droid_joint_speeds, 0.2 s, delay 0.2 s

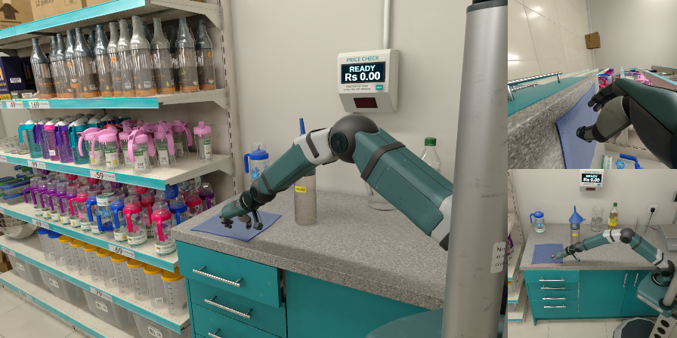R joints -25 51 75 1 -49, 758 313 965, 57 -24 -79, 46 89 7, 46, tips 15 17 125, 21 77 125, 4 78 126. Torso joints 638. Camera -354 455 1449, 95 -17 -26, -20 -98 -6

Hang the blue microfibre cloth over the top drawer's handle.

[0.05, 0.21, -0.22, 0.02, 0.02, 0.52, 0.000, 0.000, 0.000, 0.000, 0.000, 0.000, 0.000, 0.000, 0.000, 0.000]
